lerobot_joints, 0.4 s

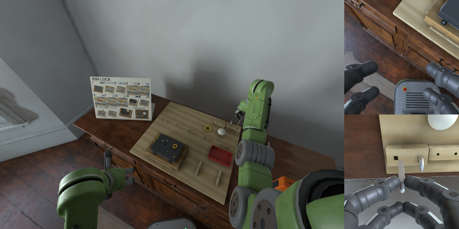R joints 30 20 56 37 138 119 55, 593 -496 1104, 21 -15 -97, 58 81 0, 4, tips 19 -9 146, 18 11 146, -18 7 146, -18 -5 147. L joints -12 -65 64 135 49 -140 153, 312 169 1151, 42 0 -91, 0 -100 0, 58, tips 18 37 147, 18 -37 147, -18 -37 147, -18 37 147. Torso joints 848. Base. Camera 112 -12 1694, 68 -8 -73, -12 -99 0
{"right_j1.pos": 29.5, "right_j2.pos": 19.8, "right_j3.pos": 55.5, "right_j4.pos": 36.5, "right_j5.pos": 138.0, "right_j6.pos": 119.2, "right_j7.pos": 55.3, "right_grip.pos": 3, "right_thumb_x.pos": 18.6, "right_thumb_y.pos": -8.8, "right_thumb_z.pos": 146.2, "right_index_x.pos": 18.4, "right_index_y.pos": 10.8, "right_index_z.pos": 146.2, "right_middle_x.pos": -18.4, "right_middle_y.pos": 6.9, "right_middle_z.pos": 146.2, "right_ring_x.pos": -18.4, "right_ring_y.pos": -4.6, "right_ring_z.pos": 146.5, "left_j1.pos": -12.4, "left_j2.pos": -65.2, "left_j3.pos": 64.2, "left_j4.pos": 134.6, "left_j5.pos": 48.7, "left_j6.pos": -140.3, "left_j7.pos": 153.4, "left_grip.pos": 46, "left_thumb_x.pos": 18.4, "left_thumb_y.pos": 37.3, "left_thumb_z.pos": 146.6, "left_index_x.pos": 18.4, "left_index_y.pos": -36.9, "left_index_z.pos": 146.5, "left_middle_x.pos": -18.4, "left_middle_y.pos": -36.9, "left_middle_z.pos": 146.8, "left_ring_x.pos": -18.4, "left_ring_y.pos": 37.2, "left_ring_z.pos": 146.6, "t1.pos": 847.5, "forward.pos": 0.0, "left.pos": 0.0, "turn_left.pos": 0.0}

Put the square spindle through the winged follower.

{"right_j1.pos": 20.4, "right_j2.pos": 1.9, "right_j3.pos": 69.2, "right_j4.pos": 46.3, "right_j5.pos": 129.5, "right_j6.pos": 129.3, "right_j7.pos": 57.4, "right_grip.pos": 0, "right_thumb_x.pos": 18.6, "right_thumb_y.pos": -2.2, "right_thumb_z.pos": 143.6, "right_index_x.pos": 18.4, "right_index_y.pos": 1.1, "right_index_z.pos": 142.5, "right_middle_x.pos": -18.4, "right_middle_y.pos": -2.5, "right_middle_z.pos": 142.2, "right_ring_x.pos": -18.4, "right_ring_y.pos": 5.9, "right_ring_z.pos": 141.8, "left_j1.pos": -12.5, "left_j2.pos": -65.2, "left_j3.pos": 64.3, "left_j4.pos": 134.6, "left_j5.pos": 48.7, "left_j6.pos": -140.3, "left_j7.pos": 153.5, "left_grip.pos": 46, "left_thumb_x.pos": 18.4, "left_thumb_y.pos": 37.3, "left_thumb_z.pos": 146.6, "left_index_x.pos": 18.4, "left_index_y.pos": -37.3, "left_index_z.pos": 146.5, "left_middle_x.pos": -18.4, "left_middle_y.pos": -36.6, "left_middle_z.pos": 146.8, "left_ring_x.pos": -18.4, "left_ring_y.pos": 37.8, "left_ring_z.pos": 147.2, "t1.pos": 847.5, "forward.pos": 0.1, "left.pos": -0.1, "turn_left.pos": 0.0}
